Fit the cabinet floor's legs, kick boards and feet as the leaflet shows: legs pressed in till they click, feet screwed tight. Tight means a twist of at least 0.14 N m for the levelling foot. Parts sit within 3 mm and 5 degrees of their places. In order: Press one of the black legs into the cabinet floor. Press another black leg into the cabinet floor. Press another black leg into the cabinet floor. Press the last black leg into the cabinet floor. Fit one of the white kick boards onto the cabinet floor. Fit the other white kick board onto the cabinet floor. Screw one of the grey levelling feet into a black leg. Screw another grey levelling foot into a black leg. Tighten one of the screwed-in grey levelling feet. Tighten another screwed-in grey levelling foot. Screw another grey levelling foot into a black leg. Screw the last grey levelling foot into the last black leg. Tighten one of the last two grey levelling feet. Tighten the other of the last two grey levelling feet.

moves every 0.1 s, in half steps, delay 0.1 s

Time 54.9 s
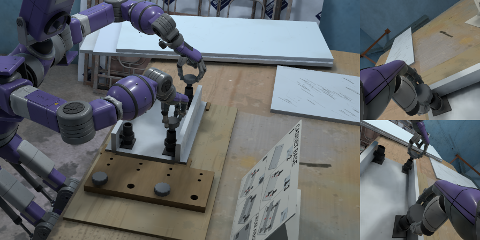C533 R501751638500600500560500580041t515518624i524574625m507574625r490542556e437707565 L517751712500600500400500504041t515482624i524426625m507426625r490458556e444710772

L499498498500500500500
L501500497
R500504500 L501504497
R498508501 L498510497
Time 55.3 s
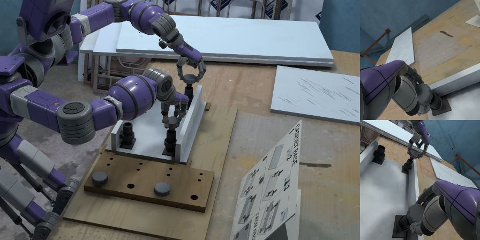C533 R501750638500600500560500580041t515518624i524574625m507574625r490542556e437707565 L517750712500600500400500503041t515482624i524426625m507426625r490458556e444710772

R498512501 L499514498e500498500
R500514500 L500516500e500496500
R500518500 L500516500
R500518500500506500500 L500518500500506500500
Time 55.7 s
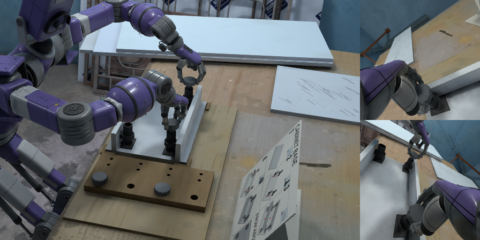C533 R501753638500600500560500580041t515518624i524574625m507574625r490542556e437708565 L517753711500600500400500503041t515482624i524426625m507426625r490458556e444710771

R500510500500536500500 L500512500500536500500
R500504500500568500500t502519496m499493498r500501500e495484496 L500504500500570500500
R500504500500586500500e506512506 L500504500500586500500
R500504500500592500500 L500504500500590500500
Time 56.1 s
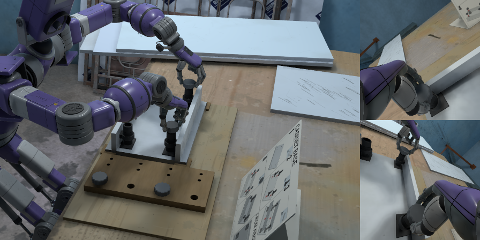C533 R501755638500600500578500562041t515517624i524574625m506574625r490542556e436707564 L516755711500600500404500529041t515482624i524426625m507426625r490458556e442711774

R501504502502586499500 L500502500498584501500
R501504502499550498500 L500502500497550499500
R503502501499518498500
L502502499500502500500
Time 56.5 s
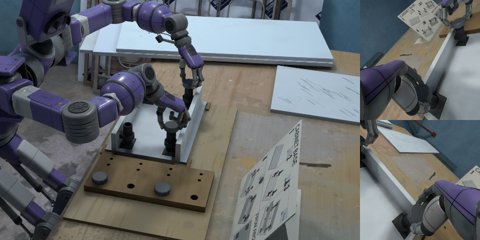C533 R501755638500600500599500512041t515517624i524574625m506574625r490543556e440708568 L516755711501600500433501575041t516483624i524426625m507426625r490458556e442712774

hold
hold
R500502500t502514498i499494499m500495499 L500500500t501487498i499506499m499506499r500499500
Rt501504500i500498500m500498500 L500498500t500496500i500502500m500502500r500499500
R507500500t500499500i500501500m500501500 L506498494t500501500i500499500m500499500r500501500
